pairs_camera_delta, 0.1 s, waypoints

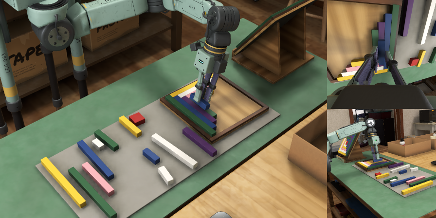R 113 -41 1407, -20 83 52, -76 21 -62, 17. Base. Camera 1769, 0 -75 -66

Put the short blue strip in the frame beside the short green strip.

position x=+32 y=-8 z=+15 rotation rx=+0.1 ry=+0.3 rz=-0.4 grip=-6 | base forward=+0 left=+0 turn_left=+0.0
